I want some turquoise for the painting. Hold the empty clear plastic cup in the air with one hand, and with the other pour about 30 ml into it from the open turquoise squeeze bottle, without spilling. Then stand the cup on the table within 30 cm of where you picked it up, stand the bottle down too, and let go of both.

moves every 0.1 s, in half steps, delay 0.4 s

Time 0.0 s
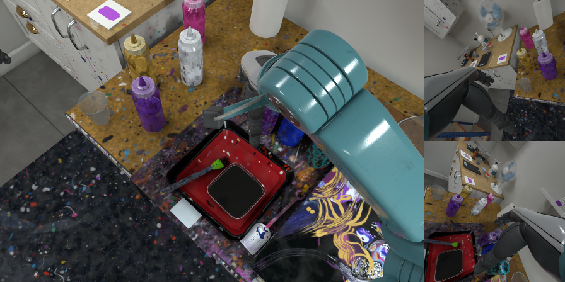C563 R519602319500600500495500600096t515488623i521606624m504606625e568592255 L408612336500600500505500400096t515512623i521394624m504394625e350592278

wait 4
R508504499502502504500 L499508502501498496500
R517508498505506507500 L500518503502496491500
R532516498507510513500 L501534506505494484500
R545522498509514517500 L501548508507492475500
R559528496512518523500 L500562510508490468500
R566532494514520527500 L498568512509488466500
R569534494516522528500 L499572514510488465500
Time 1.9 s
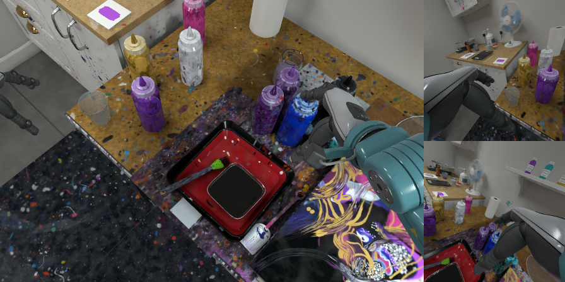C563 R547616318465589528530483594096t515488623i521606624m504606625e578583210 L409644345549585518526506403096t515512623i521394624m504394625e339623264

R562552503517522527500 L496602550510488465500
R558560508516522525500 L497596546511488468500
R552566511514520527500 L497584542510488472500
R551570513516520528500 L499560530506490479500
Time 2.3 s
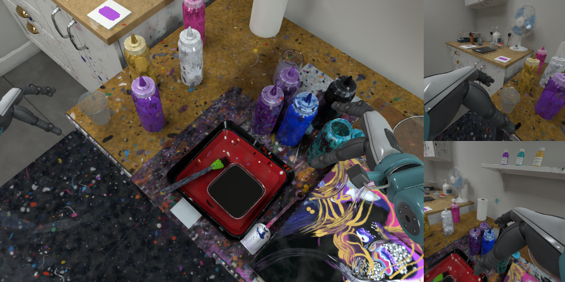C563 R561624318453576544548481585096t515488623i521606624m504606625e577582204 L409665356568568529536504407096t515512623i521394624m504394625e345637259

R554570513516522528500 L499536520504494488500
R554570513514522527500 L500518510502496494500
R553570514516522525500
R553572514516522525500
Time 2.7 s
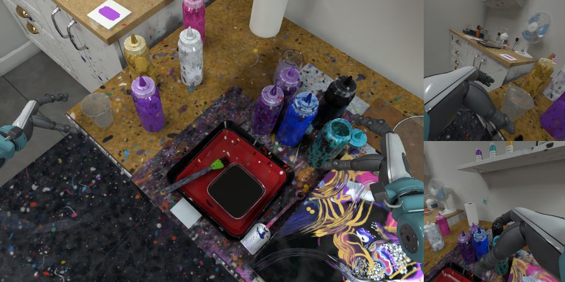C563 R570634320448563558563482576096t515488623i521606624m504606625e577584206 L409681364578551537543501410096t515512623i521394624m504394625e354643260

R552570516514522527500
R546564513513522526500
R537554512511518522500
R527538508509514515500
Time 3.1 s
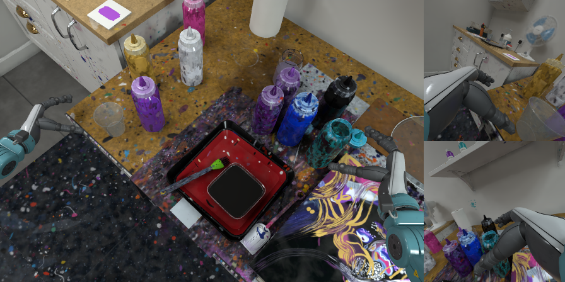C563 R583650324447542574578489562096t515488623i521606624m504606625e579593219 L409686367579545541545500411096t515512623i521394624m504394625e359644261

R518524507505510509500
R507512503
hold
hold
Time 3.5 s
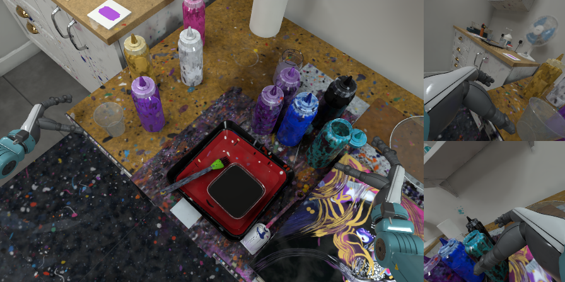C563 R592662326452526583586498551096t515488623i521606624m504606625e577602229 L409686367579545541546500411096t515512623i521394624m504394625e359644261

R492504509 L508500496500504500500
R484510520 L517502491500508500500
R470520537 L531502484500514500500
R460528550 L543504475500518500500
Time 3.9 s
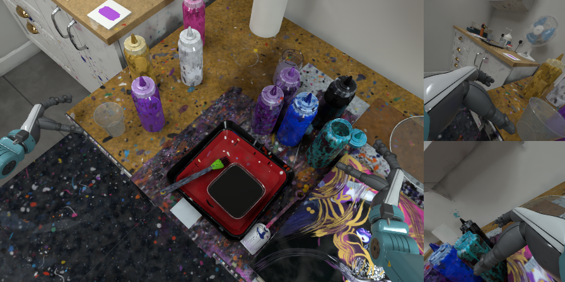C563 R593664327454524585588500548096t515488623i521606624m504606625e577603230 L409686367579545541546500411096t515512623i521394624m504394625e359644261

R455534553 L550506476500518500500
R457534553 L552504483500516500500
R465534547 L551502494500512500500
R474534538 L547500505
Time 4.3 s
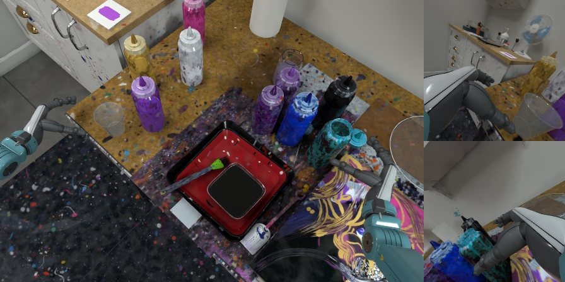C563 R590666331454524585588500548096t515488623i521606624m504606625e576605233 L413686365581545536540500409096t515512623i521394624m504394625e358642263

R484528526 L547500509
R492518517 L545500511
R497508507 L542500511
L540500511
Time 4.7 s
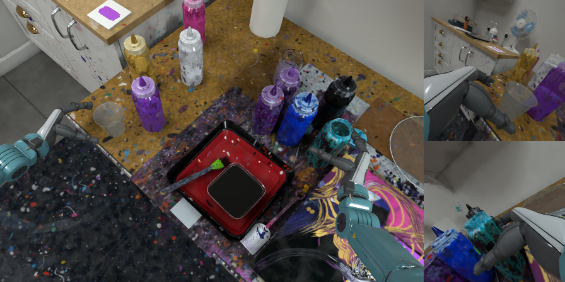C563 R581674343453524585588500548096t515488623i521606624m504606625e570615244 L425687362585545527530500404096t515512623i521394624m504394625e362639267

L529500508
L519500505
L509500502
hold
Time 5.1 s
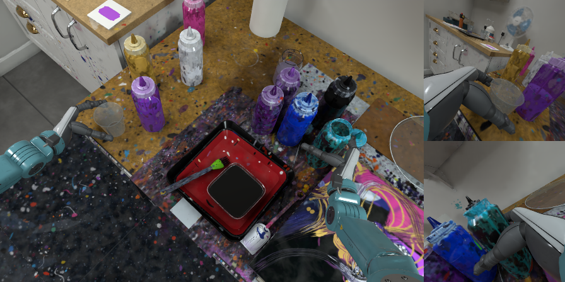C563 R579678346454524585588500548096t515488623i521606624m504606625e568617246 L433687363585545526529500404096t515512623i521394624m504394625e369639269

hold
hold
Rt500505501i500495501m500495500 Lt500496501i500505501m500505500
hold
